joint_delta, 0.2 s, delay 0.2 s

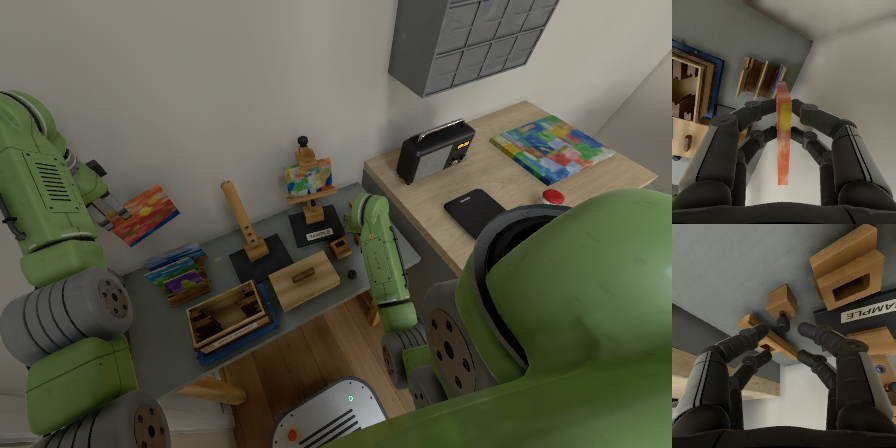R joints 16 -14 31 93 143 100 72, 514 -347 74, 41 -23 -88, 49 87 0, 31, tips 18 -24 146, 18 23 146, -18 23 146, -18 -23 147. L joints 2 38 50 31 117 149 -42, 667 230 304, 11 4 -99, 92 38 12, 10, tips 19 12 146, 18 -14 146, -18 -13 146, -18 13 146. Torso joints 731. Base. Camera 99 -35 789, 52 -28 -81, -47 -88 0

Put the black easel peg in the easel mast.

R501501492497507485506497t500503500i500498500m500498500r500503500 L500500500500500500500490t500480490i500529483m500531482r500473485 B500500500
